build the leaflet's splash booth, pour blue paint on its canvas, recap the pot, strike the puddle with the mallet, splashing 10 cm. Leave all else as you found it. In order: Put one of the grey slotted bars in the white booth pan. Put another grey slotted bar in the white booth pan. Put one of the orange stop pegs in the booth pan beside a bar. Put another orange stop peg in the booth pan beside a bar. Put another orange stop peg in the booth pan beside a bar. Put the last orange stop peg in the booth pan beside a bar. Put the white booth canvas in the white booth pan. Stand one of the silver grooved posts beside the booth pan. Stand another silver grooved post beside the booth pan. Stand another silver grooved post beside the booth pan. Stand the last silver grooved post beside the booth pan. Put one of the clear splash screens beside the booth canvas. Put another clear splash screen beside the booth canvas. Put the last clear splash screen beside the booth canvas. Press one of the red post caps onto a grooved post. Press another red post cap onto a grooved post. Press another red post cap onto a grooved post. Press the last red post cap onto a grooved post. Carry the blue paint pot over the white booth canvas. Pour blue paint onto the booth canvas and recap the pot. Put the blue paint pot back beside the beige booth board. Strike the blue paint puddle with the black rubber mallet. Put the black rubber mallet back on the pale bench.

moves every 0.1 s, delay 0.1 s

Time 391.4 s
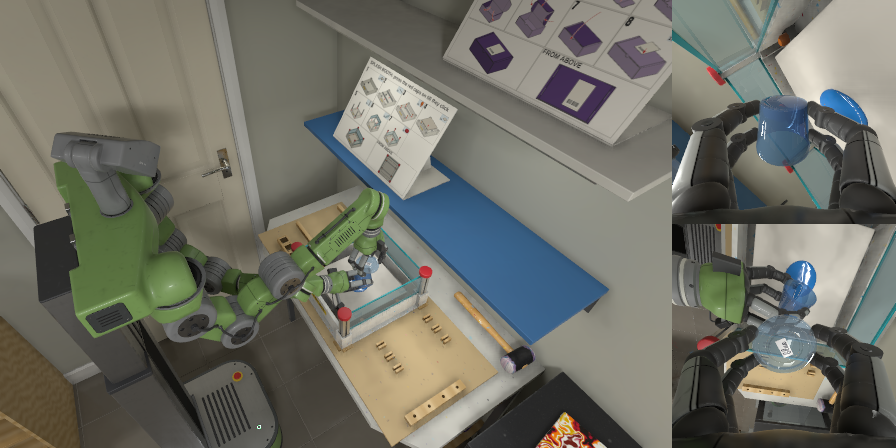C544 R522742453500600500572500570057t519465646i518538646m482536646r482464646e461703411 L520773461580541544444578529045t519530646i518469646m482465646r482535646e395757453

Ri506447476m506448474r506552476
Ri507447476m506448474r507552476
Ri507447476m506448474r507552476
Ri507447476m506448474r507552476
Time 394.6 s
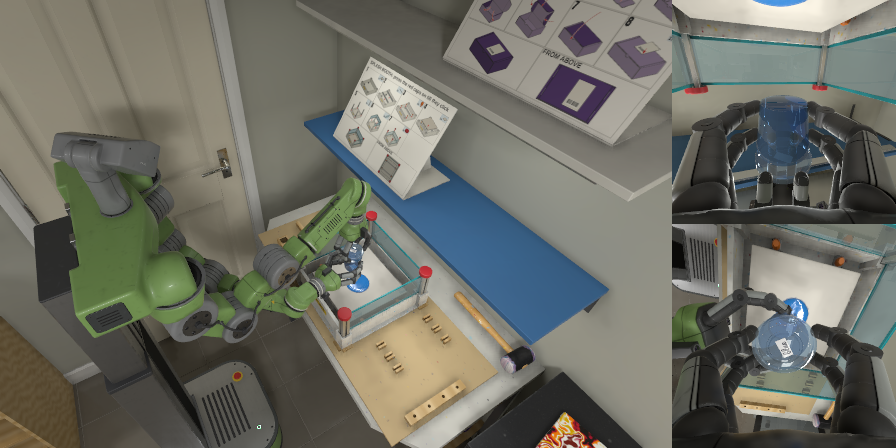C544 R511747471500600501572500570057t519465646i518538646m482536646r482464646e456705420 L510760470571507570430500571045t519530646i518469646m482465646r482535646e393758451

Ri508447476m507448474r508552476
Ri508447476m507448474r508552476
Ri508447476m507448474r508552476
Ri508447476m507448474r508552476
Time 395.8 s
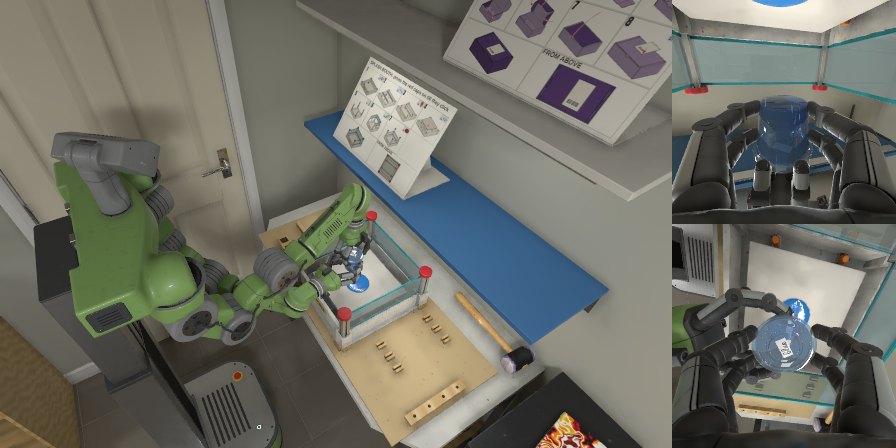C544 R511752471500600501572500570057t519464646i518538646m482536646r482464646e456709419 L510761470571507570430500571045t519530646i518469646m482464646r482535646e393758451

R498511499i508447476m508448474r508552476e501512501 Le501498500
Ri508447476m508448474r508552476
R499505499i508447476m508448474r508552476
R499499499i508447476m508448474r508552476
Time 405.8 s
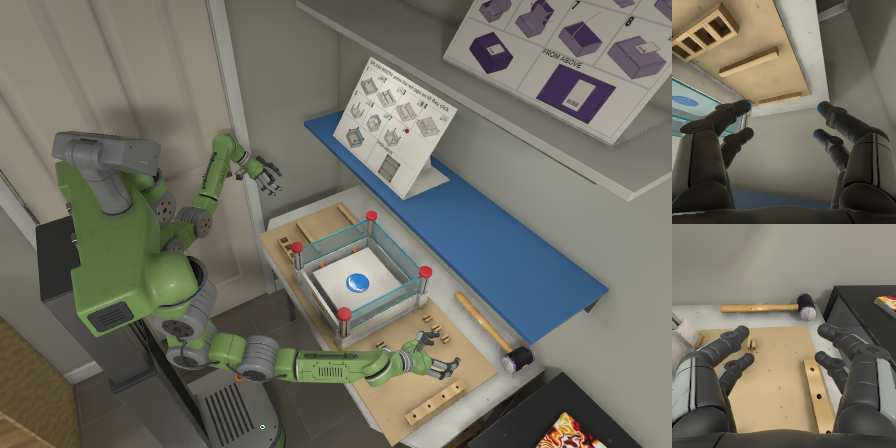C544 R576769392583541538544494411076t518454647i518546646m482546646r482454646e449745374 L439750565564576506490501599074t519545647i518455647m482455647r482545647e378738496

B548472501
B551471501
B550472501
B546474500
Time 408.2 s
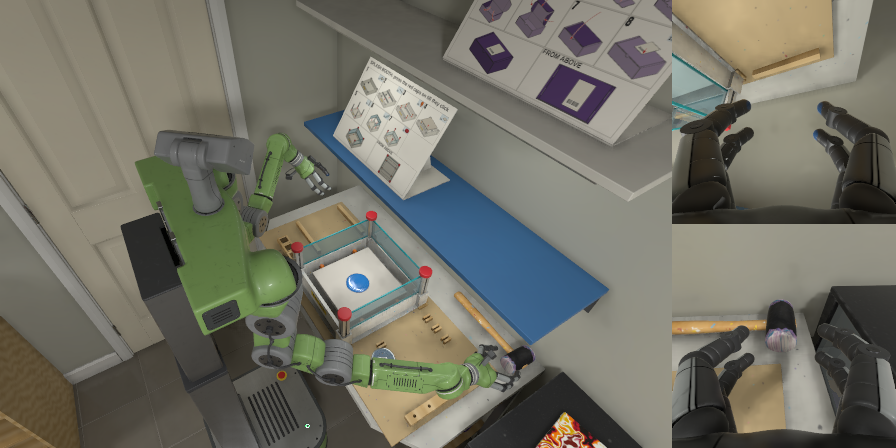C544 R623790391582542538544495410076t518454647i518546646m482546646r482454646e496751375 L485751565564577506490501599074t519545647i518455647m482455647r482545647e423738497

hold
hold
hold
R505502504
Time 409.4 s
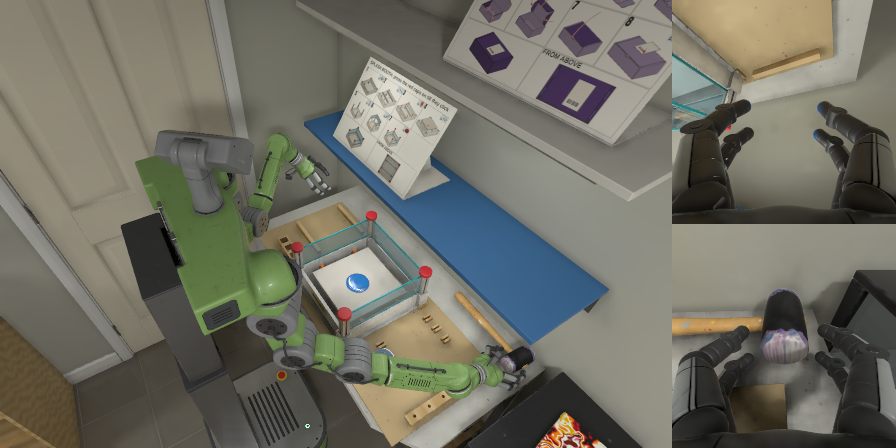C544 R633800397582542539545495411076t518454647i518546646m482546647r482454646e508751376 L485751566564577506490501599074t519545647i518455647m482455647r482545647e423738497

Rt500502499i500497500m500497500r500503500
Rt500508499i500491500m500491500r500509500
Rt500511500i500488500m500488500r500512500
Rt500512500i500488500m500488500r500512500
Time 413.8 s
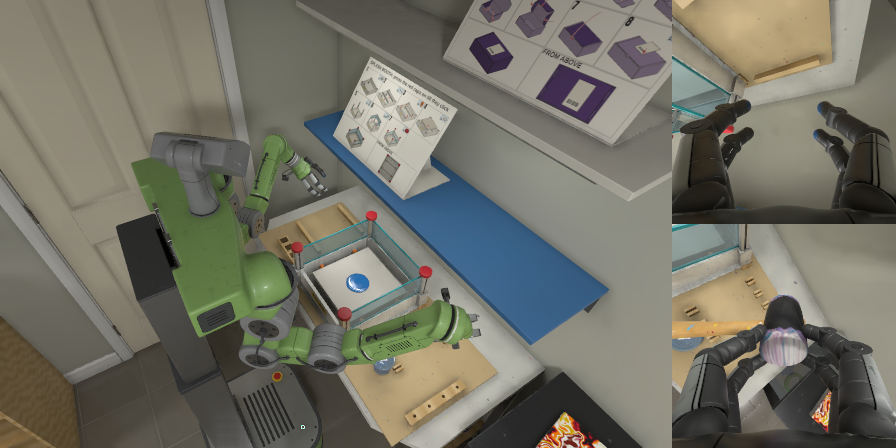C544 R575734389536583542593463494036t520475645i518527646m482526645r482472646e487726371 L480751564563577506490501599074t519545647i518455647m482455647r482545647e415738495

R494496499i502463482m502464484r502538482 B442518500
Ri502463482m502464484r502538482 B441519500
Ri502463482m502464484r502538482e508509500 B445517499
Ri502463482m502464484r502538482e507509499 B453515499
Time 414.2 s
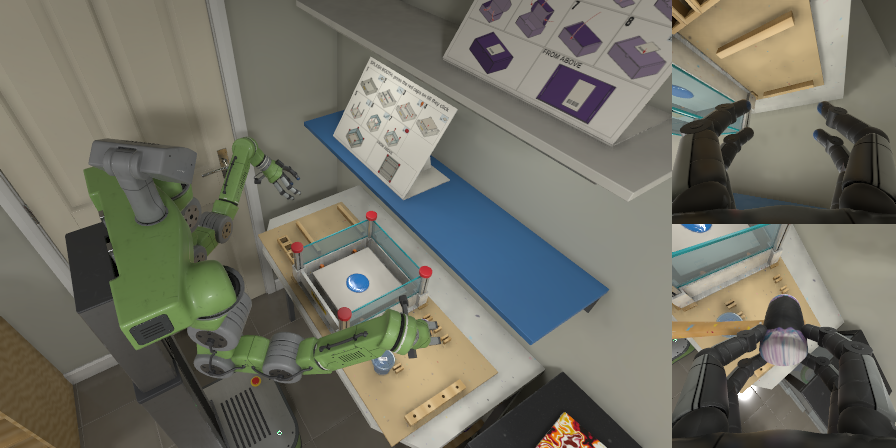C544 R547733382537583543592462493036t520475645i518527646m482526645r482472646e463726365 L453750558564577506490501599074t519545647i518455647m482455647r482545647e391738489

Ri502463482m502464484r502538482 B462512500
Ri502463482m502464484r502538482 B474509500
Ri502463482m502464484r502538482 B488504500
Ri502463482m502464484r502538482
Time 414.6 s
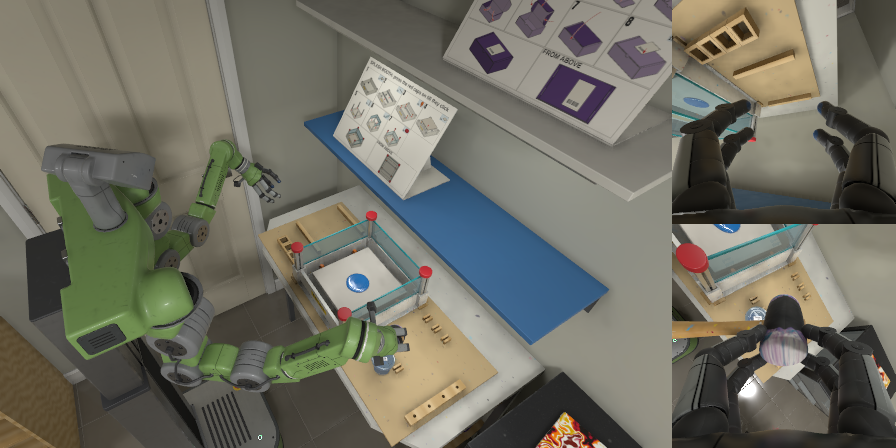C544 R530733379537583543592462493036t520475645i518527646m482526645r482472646e447728361 L436750554564576506490501600074t519545647i518455647m482455647r482545647e374738486

Ri502463482m502464484r502538482
Ri502463482m502464484r502538482
Ri503463482m503464484r503538482
Ri503463482m503464484r503538482
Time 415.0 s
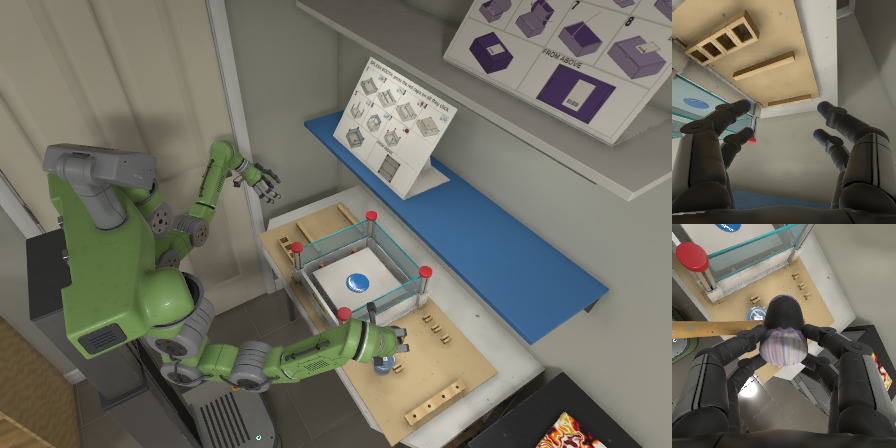C544 R531734379536583542593463493036t520475645i518527646m482526645r482472646e447728361 L437751554564577506490501600074t519545647i518455647m482455647r482545647e374738486

Ri503463482m503464484r503538482
Ri503463482m503464485r503538482
Ri503463482m503465485r503538482
Ri503463482m503464485r503538482
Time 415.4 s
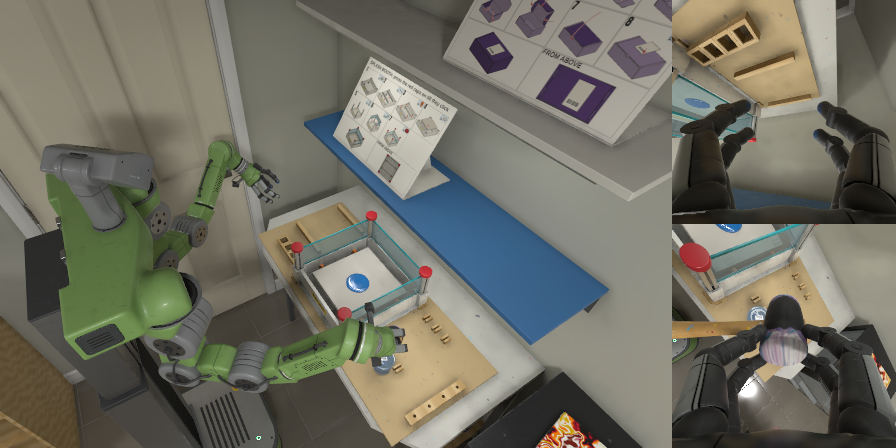C544 R530733378537583543592462493036t520475645i518527646m482526645r482472646e447728361 L435751554564577506490501600074t519545647i518455647m482455647r482545647e373738485

Ri503463482m503464485r503538482
R498501499i503463482m503464485r503538482e500503500 L498502499e500504500
R497508498i503463482m503465485r503538482e500510500 L497510499e500511500
R497517499i503463482m503465485r503538482e500518500 L498519499e500518500
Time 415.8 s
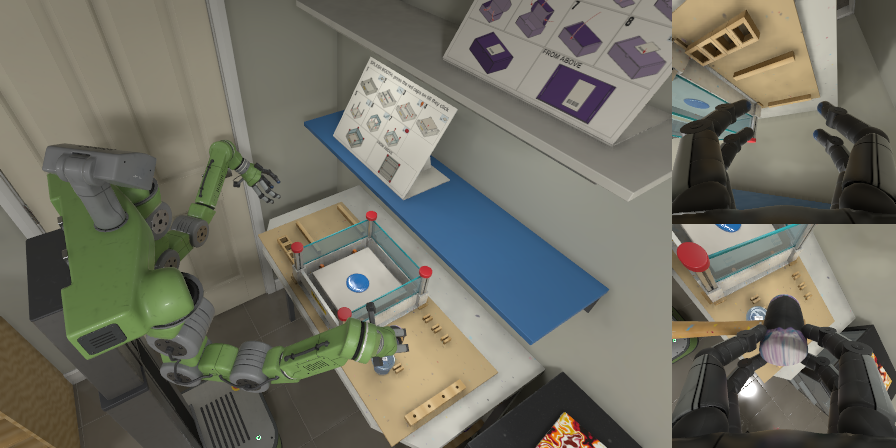C544 R530734379537583543593463493036t520475645i518527646m482526645r482472646e447729361 L436751554564577506490501600074t519545647i518455647m482455647r482545647e373739486

R499523500i503463482m503465485r503538482e500523500 L499524500e500523500
R499525500i503463482m503464485r503538482e500525500 L500526500e500525500
R499523499i503463482m503465485r503538482e500524500 L499525500e500524500
R498520499i503463482m503465485r503538482e501521500 L499522500e500523500
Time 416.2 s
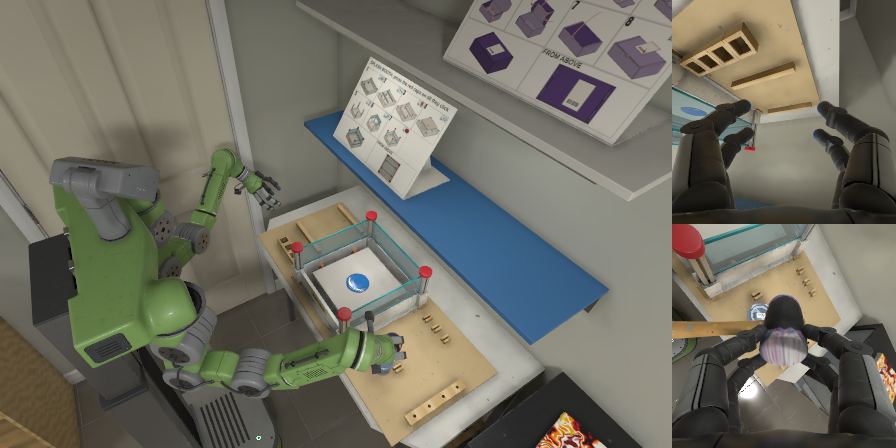C544 R530744379537583542593463493036t520475645i518527646m482526645r482472646e446738361 L436761554564577506490501600074t519545647i518455647m482455647r482545647e373748485

R498516499i503463482m503465485r503538482e502518500 L498517500e501520502
R498509499i503463482m503465485r503538482e502513500 L498510499e501515502
Ri503463482m504465485r503538482
Rt498523492i504463482m504465485r504538482
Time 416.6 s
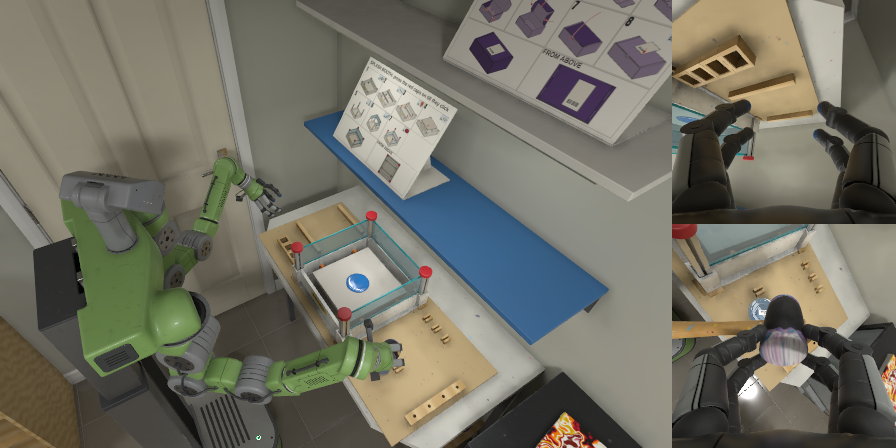C544 R530751378537583542593463493036t520475645i518527646m482526645r482472646e447746361 L436769554564577506490501600074t519545647i518455647m482455647r482545647e373756485

Ri504462482m504465485r504538482
Ri504463482m504465485r504539482
Rt498523491i504463482m504465485r504539482
R501497505500499500500i504463482m504465485r504539482
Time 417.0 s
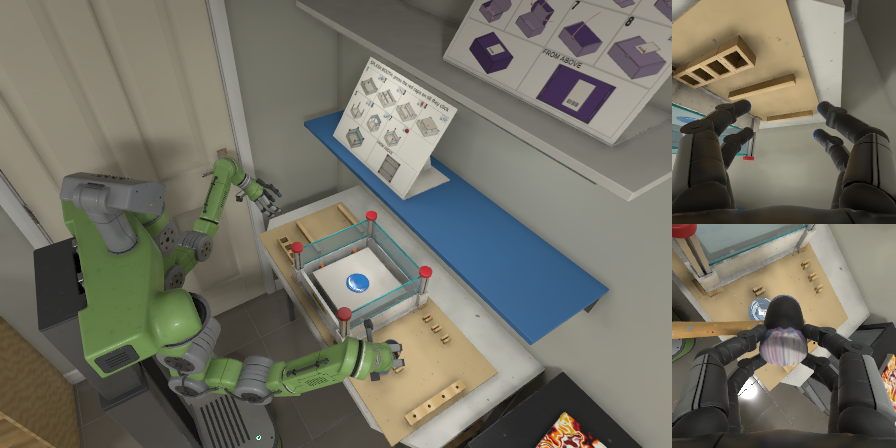C544 R530751378537583542592463493036t519475646i518527646m482526645r482472646e447746361 L436769554564577506490501600074t519545647i518455647m482455647r482545647e373757485

R504493515498497501500i504463482m504465485r504539482e512498506
R507488527496495501500i504463482m504465485r504539482e519493511
R509482538494492501500i504463482m504465485r504539482e524485517
R508476543493490502500i504463482m504465485r504539482
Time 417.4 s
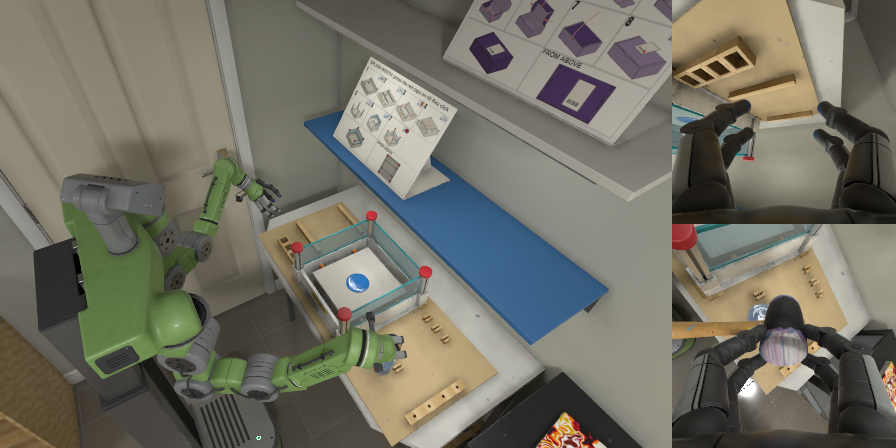C544 R532749385534585541593463499036t519475646i518527646m482526645r482472646e451745363 L436769554564577506490501599074t519545647i518455647m482455647r482545647e373757486

R504473544492489502500i504463482m504465485r504539482 L499500500
R500471544490487502500i504463482m504465485r504539482
R498471545489486503500i504463482m504465485r504539482
R496473546489485502500i504463482m504465485r504539482
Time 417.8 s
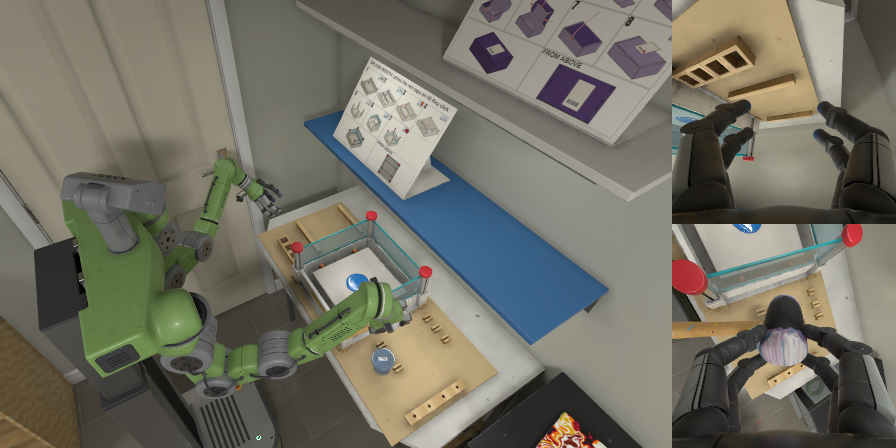C544 R535740403525591534593468519036t519475646i518527646m482526645r482472646e460732373 L436769554564577506490501600074t519545647i518455647m482455647r482545647e373757485

R495478547489485501500i504463482m504465485r504539482
R494483549489485501500i504463482m504465485r504539482
R493487550489485501500i504463481m504465485r504539482
R492492550490486500500i504463482m504465486r504539482
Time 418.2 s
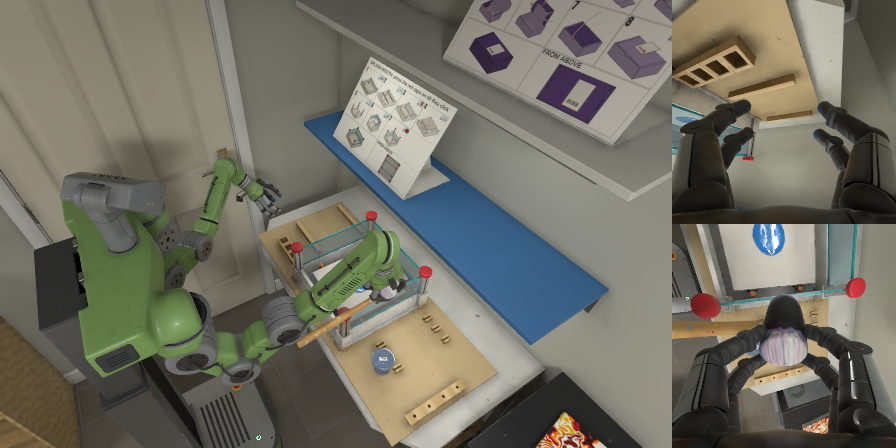C544 R533732424515596522586476544036t519475646i518527646m482526645r482472646e464715387 L436769554564577506490501599074t519545647i518455647m482455647r482545647e373757485

R491496550490487499500i504463482m505465486r504539482
R489498550490488499500i504463482m505465485r504539482
R487499549490489500500i504463482m505465485r505539482
R485500548490489500500i505463482m505465486r505539482
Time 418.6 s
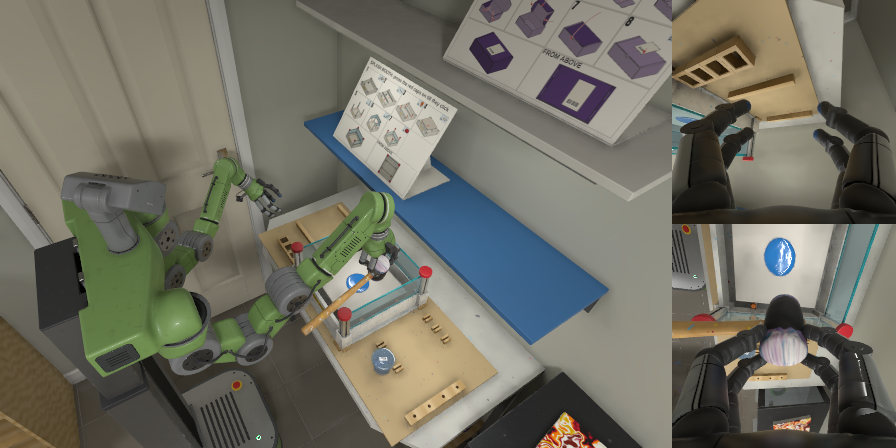C544 R530730446512599508576486564036t519475646i518527646m482526645r482472646e466706403 L436769554564577506490501599074t519545647i518455647m482455647r482545647e373757485

R482499547490488500500i505463482m505465486r505539482
R480498542490489501500i505463482m505465486r505539482
R482497533492490501500i505463482m505465486r505539482
R487497521495493500500i505463482m505465486r505539482
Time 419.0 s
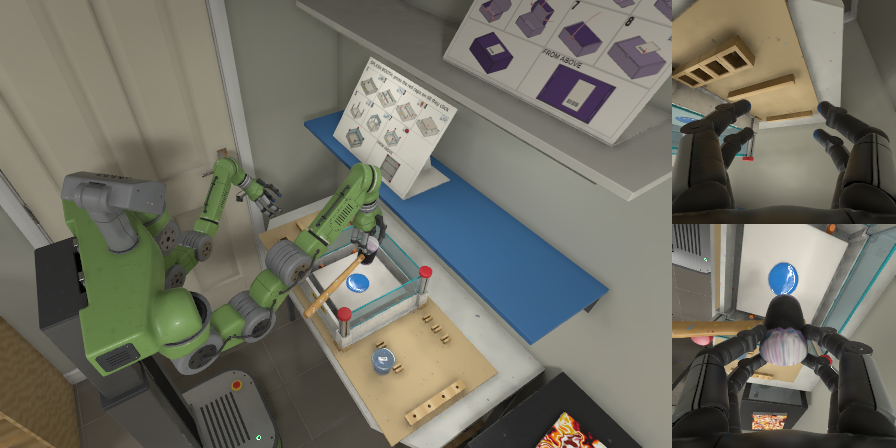C544 R523730466510599494564498577036t519475646i518527646m482526646r482472646e465698419 L436769554564577506490501599074t519545647i518455647m482455647r482545647e373757485

R493498508i505463482m505465486r505539482
Ri505463482m505465486r505539482
Ri505463482m505465486r505539482
Ri505463482m505465486r505539482
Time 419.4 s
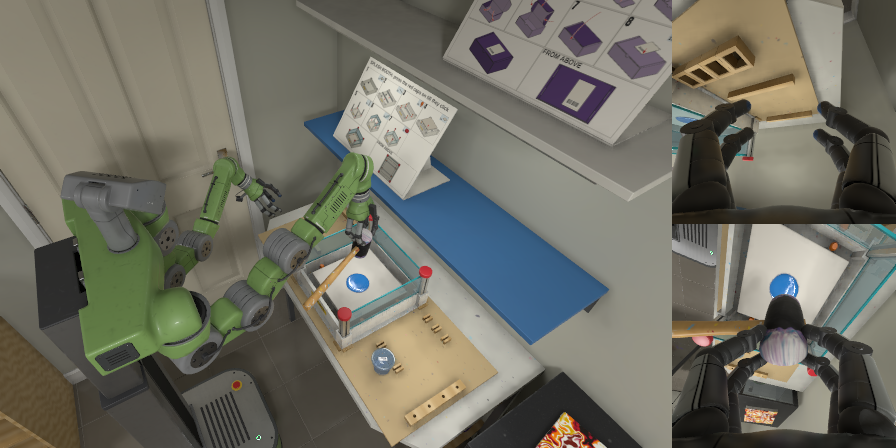C544 R519730472511599490559502581036t519475646i518527646m482526646r482472646e464696424 L436769554564577506490501600074t519545647i518455647m482455647r482545647e373757485

R499498498499500501500t497523491i505463482m505465486r505539482
R498503498i505463482m505465486r505539482
R498535498i505463481m505465485r505539481
R499575497t498523491i505463481m505465485r505539481e498565498 Le501499501
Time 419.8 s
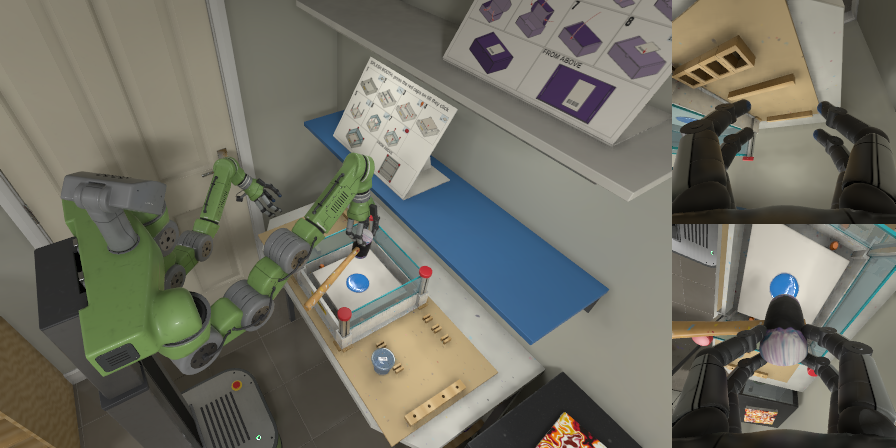C544 R520731472511599490559502581036t519474646i518527646m482526646r482472646e464696424 L436769554564577506490501600074t519545647i518455647m482455647r482545647e373757485

R500608497i505463481m505465485r505539481
R500638498i505463482m505465486r505539482
R499608498i505463482m505465486r505539482e493568493
R498491496t499525490i500465485m500465484r500538483
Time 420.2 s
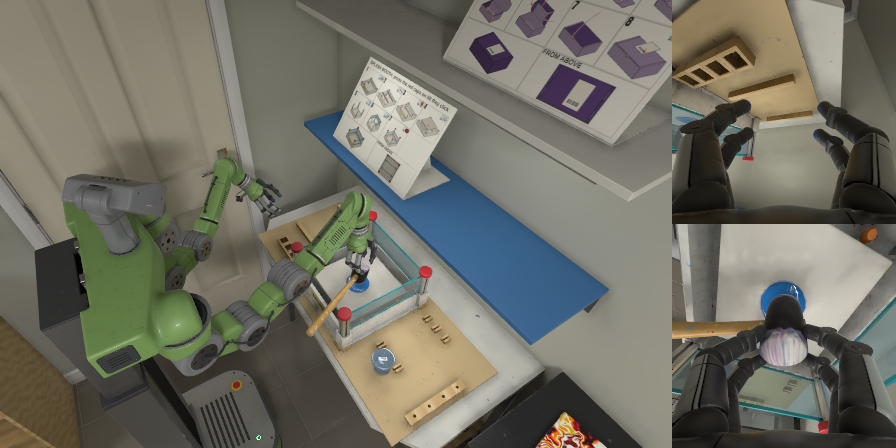C544 R520774473510599490559502581036t519474646i518526645m482525645r482472646e463730423 L436769554564577506490501600074t519545647i518455647m482455647r482545647e373756485

R493410499
R482368515
R468388519e486411515 Le500500501
R473437510e491454510 Le500501501
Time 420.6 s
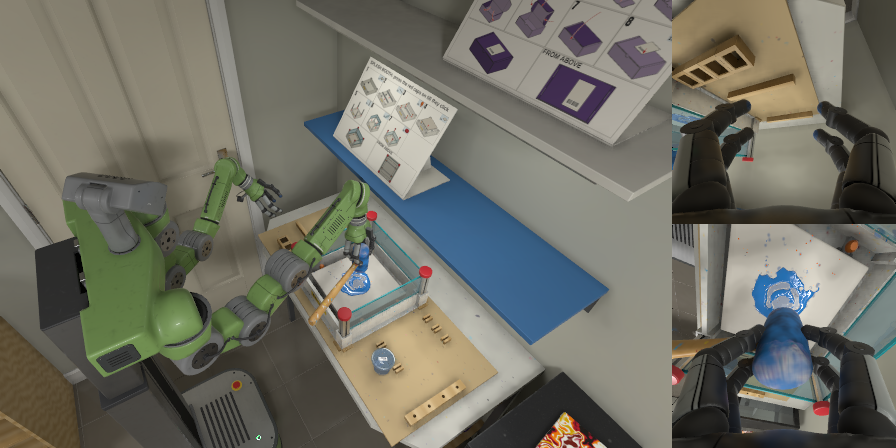C544 R517749475510599490559502581036t520473646i518526644m482525645r482472646e461709425 L437770554564577506490501600074t519545647i518455647m482455647r482545647e373756485

R489477501e498485504
R499496497e501496501
Re501497501
hold
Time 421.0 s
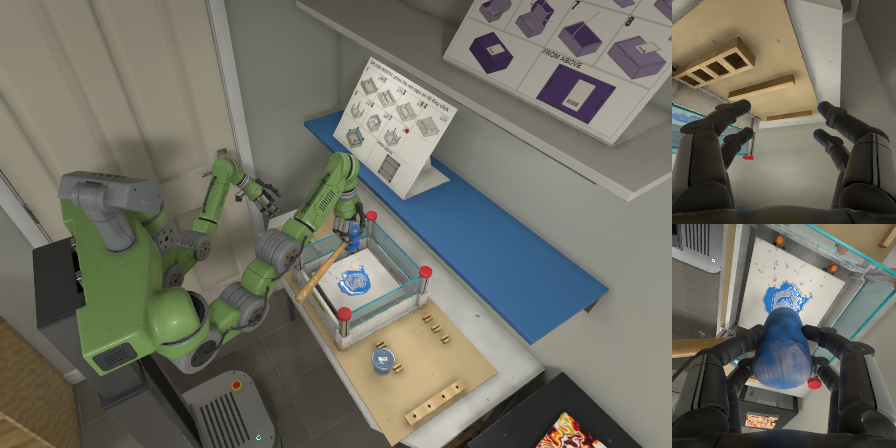C544 R510734478511599490559502581036t520473646i518526644m482525645r482472646e459698427 L435769554564577506490501600074t519545647i518455647m482455647r482545647e373756485

hold
R496495497
hold
R499497497499500500500
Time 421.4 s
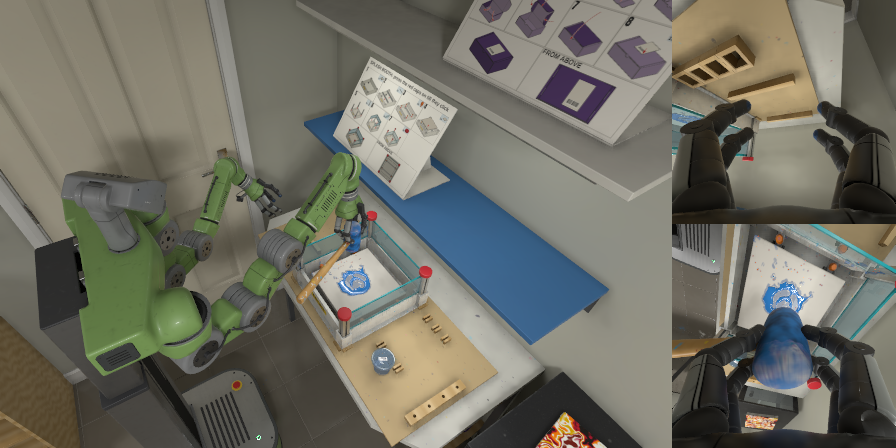C544 R510734478510599490559502581036t520473646i518526644m482525645r482472646e459698427 L436769554564577506490501600074t519545647i518455647m482455647r482545647e373756485

R500498497
hold
hold
R504496486504504500500
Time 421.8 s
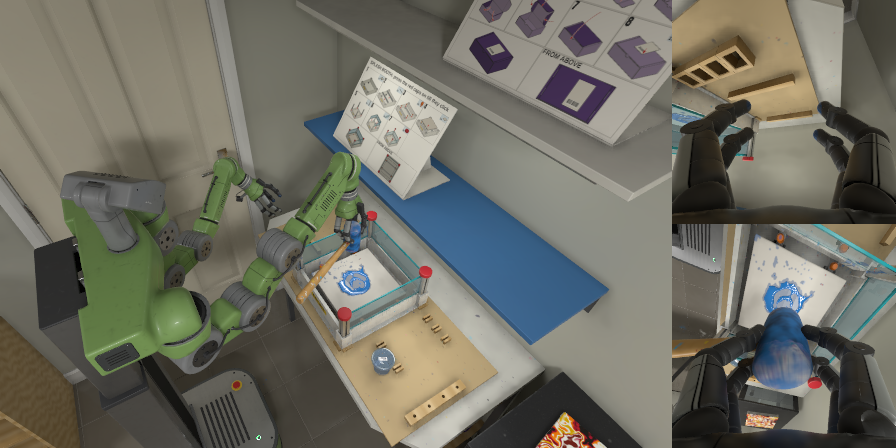C544 R511734478511599489559503581036t520473646i518526644m482525645r482472646e459698427 L436769554564577506490501600074t519545647i518455647m482455647r482545647e373756485

R511496472509509499500
R518496457513514499500
R521496448516517499500
R519497444517518499500
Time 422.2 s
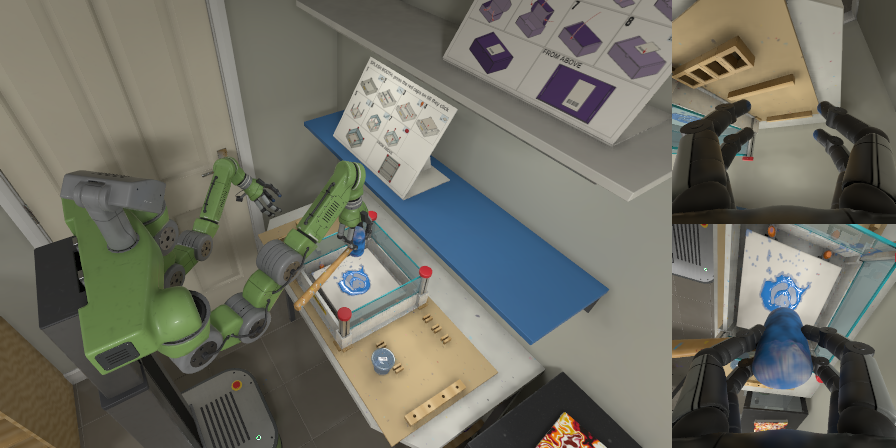C544 R515733469512599500568492573036t520473646i518526644m482525645r482472646e460703417 L436769554564577506490501600074t519545647i518455647m482455647r482545647e373756485

R514498443516518500500
R510498443516518501500
R508499442515517501500
R507502442514517501500
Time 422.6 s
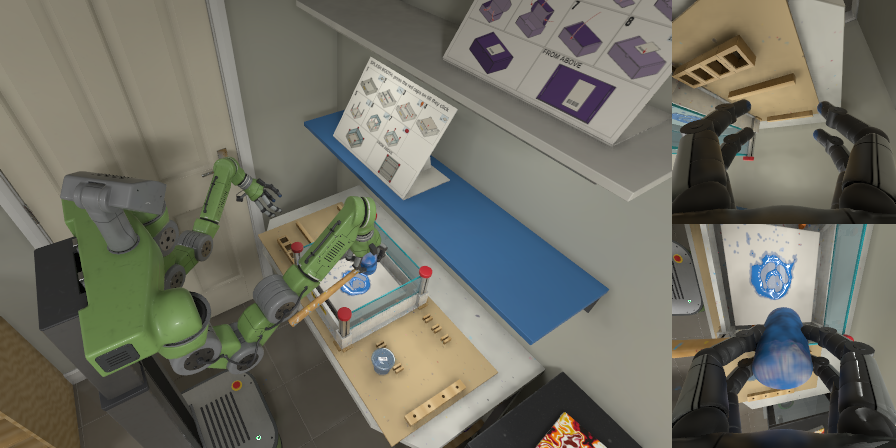C544 R522733446516596522584475548036t520473646i518526644m482525645r482472646e457714396 L436769554564577506490501600074t519545647i518455647m482455647r482545647e373756485

R505504442514516502500i501466486m501465485r501538483
R504506442513515502500
R503507442511514502500
R499508443510512501500e495530470
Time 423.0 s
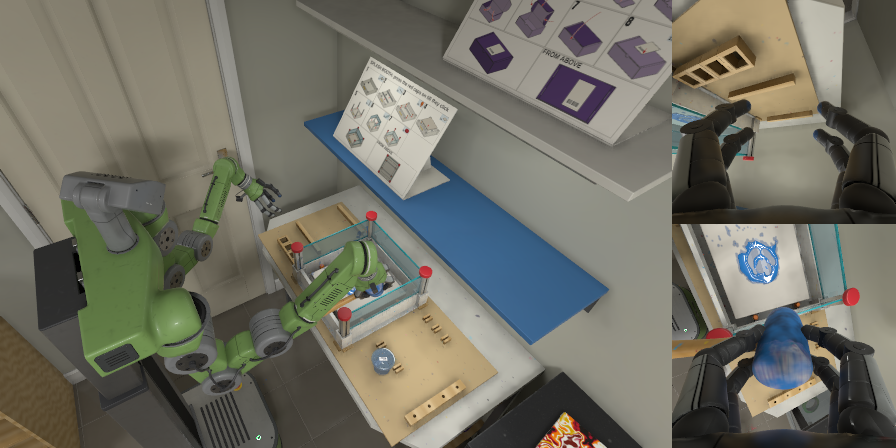C544 R525735423523590538592468521036t520473646i518526644m482525645r482472646e455728380 L436769554564577506490501600074t519545647i518455647m482455647r482545647e373756485

R496510444509510500500e491528471
R493513445507508499500e487525473
R490514447505507499500
R487518448504505499500
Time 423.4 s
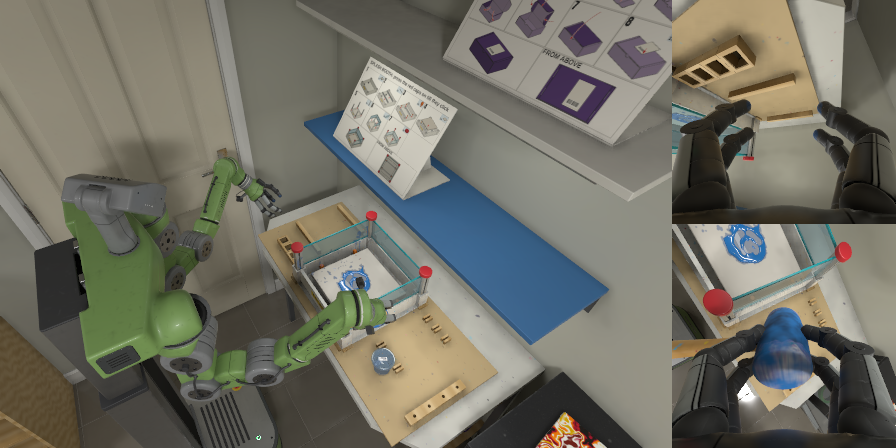C544 R524739399530584546594465502036t520473646i518526644m482525645r482472646e450741368 L436769554564577506490501600074t519545647i518455647m482455647r482545647e373757486

R486519451503504499500
R487518459502503500500
R489515469502502500500
R493508482
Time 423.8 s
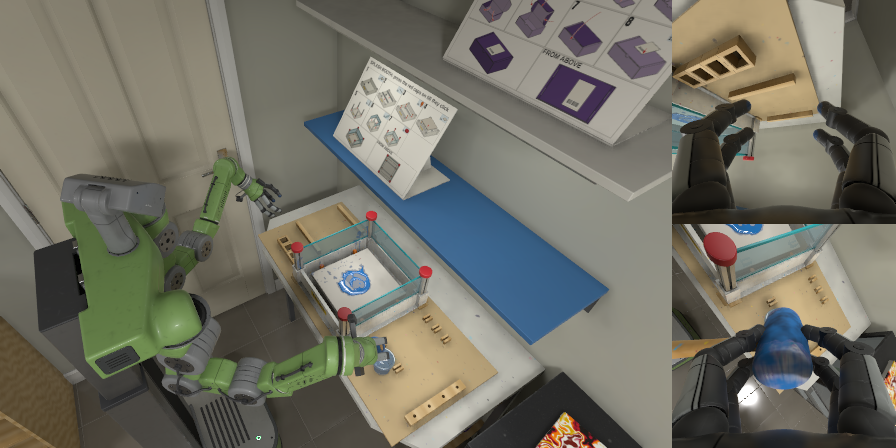C544 R519747379535580548593463494036t520473646i518526644m482525645r482472646e442749360 L436769554564577506490501600074t519545647i518455647m482455647r482545647e373757486

Ri501466486m501466485r501538483
Ri501466486m501466485r501538483
Ri501466486m501466485r501538483e504504498
Ri501466486m501466485r501538483
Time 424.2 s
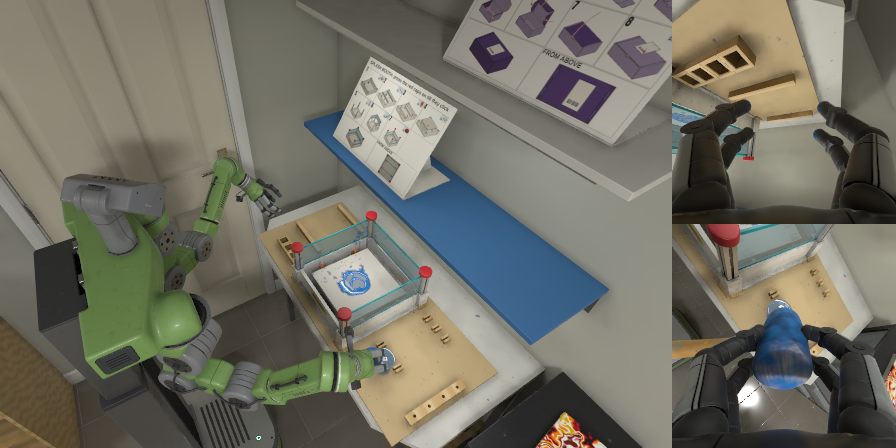C544 R518750375536580548592462493036t520473646i518526644m482525645r482472646e440751359 L436769554564577506490501600074t519545647i518455647m482455647r482545647e374757486

Ri501466486m501466485r501538483
R499498499501500501500i501466486m501466485r501538483
R499494499i501466486m501466485r501538483e502496500 L499495500e500494499
R499486499i501466486m501466485r501538483e502490500 L499487500e500487500
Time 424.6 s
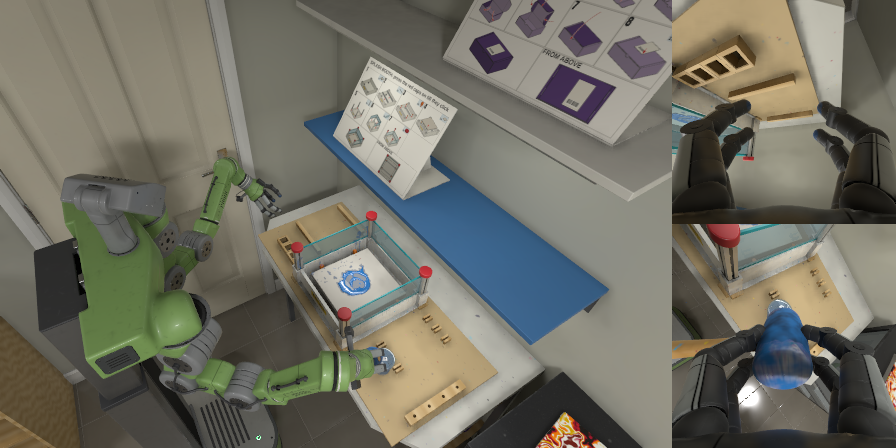C544 R518750375536580549593463493036t520473646i518526644m482525645r482472646e440751359 L436769554564577506490501600074t519545647i518455647m482455647r482545647e374757486

R498477499i501466486m501466485r501538483e502481500 L499478499e501482501
R498475500i501466486m502466485r501538483e501477500 L498476499e501480502
R498476500i502466486m502466485r502538483e500477500 L498477500e500479501
R498478500i502465486m502466485r502538483e500478500 L499479500e500479500
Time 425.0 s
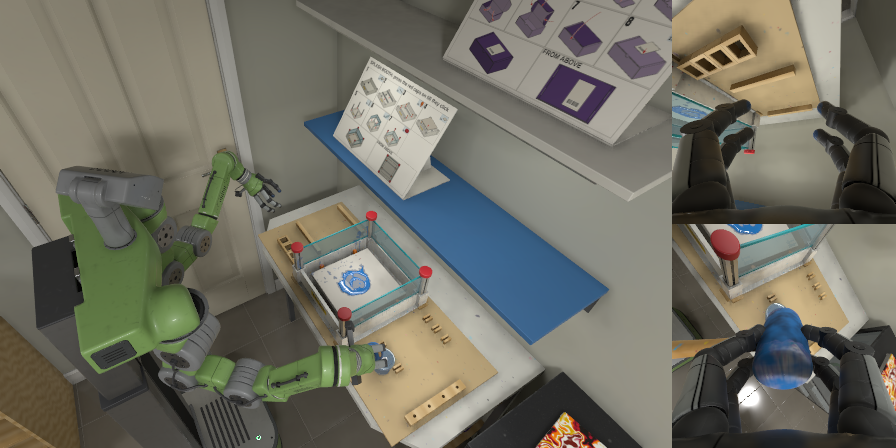C544 R518742375536580549593463493036t520473646i518526644m482525645r482472646e441744359 L436762554564577506490501600074t519545647i518455647m482455647r482545647e374750486

R499478499i502465486m502466485r502538483e500478500 L499479500e500479500
R499478499i502465486m502466485r502538483e500478500 L499479499e500480500
R499480499i502465485m502466485r502538483e500481500 L499481499e500481500
R498486499i502465485m502466485r502538483e499486501 L499487499e499484498
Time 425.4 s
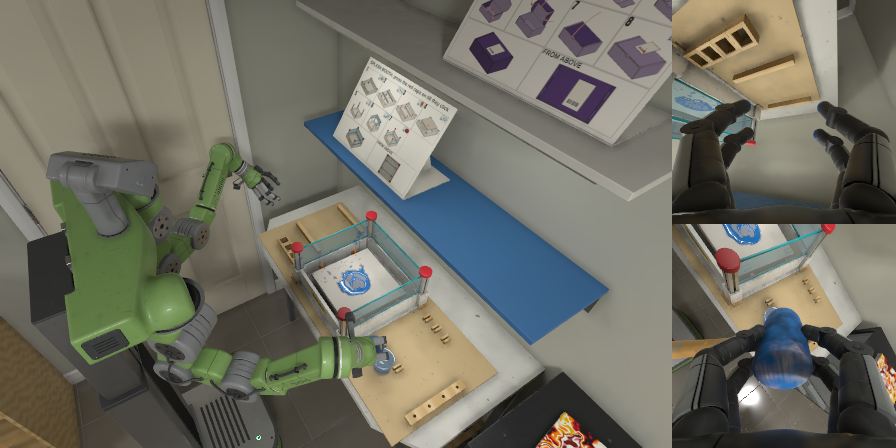C544 R518733375535580549593463493036t520473646i518526645m482525645r482472646e441735359 L436753554564577506490501600074t519545647i518455647m482455647r482545647e374741486

Ri502465485m502466485r502538483 Le500492499
Ri502465485m502466485r502538483
Ri502465485m502466485r502538483
Ri502465485m502466485r502538483
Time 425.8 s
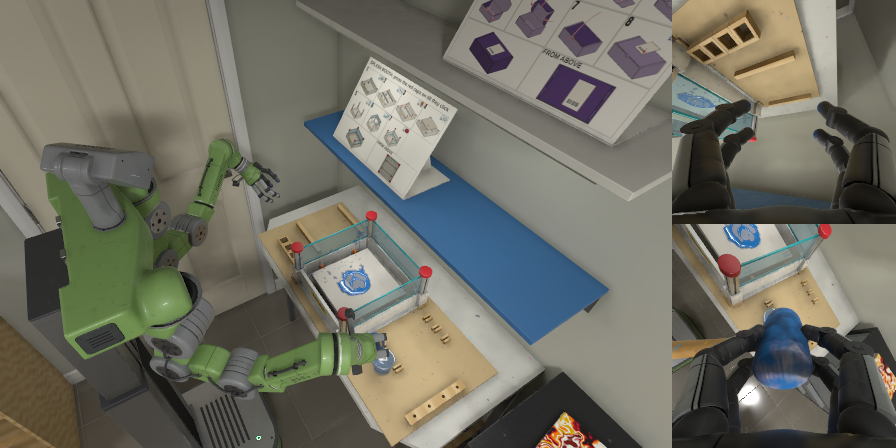C544 R518730375535580549593463493036t520473646i518526645m482525645r482472646e441732359 L436750554564577506490501600074t519545647i518455647m482455647r482545647e373737485

Ri502465485m502466485r502538483
Ri502465485m502466485r502538483 B502499500
Ri502465485m502466485r502538483 B508497500
Ri502465485m502466485r502538483 B519494501
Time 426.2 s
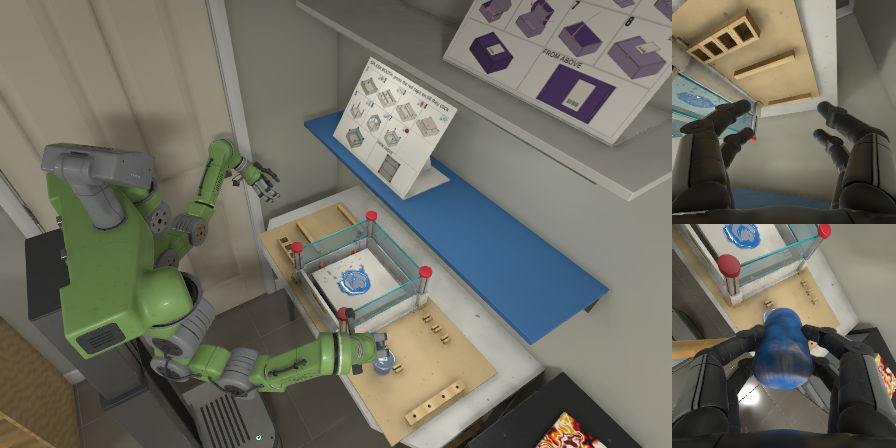C544 R518730375535580549593463493036t520473646i518526645m482525645r482472646e441732359 L436749554564577506490501600074t519545647i518455647m482455647r482545647e374737485

Ri502465485m502466485r502538483 B530490501
Ri502465485m502466485r502538483 B540486501
Ri502465485m502466485r502538483 L505502501 B547484501
Ri502465485m502466485r502538483 B552483501
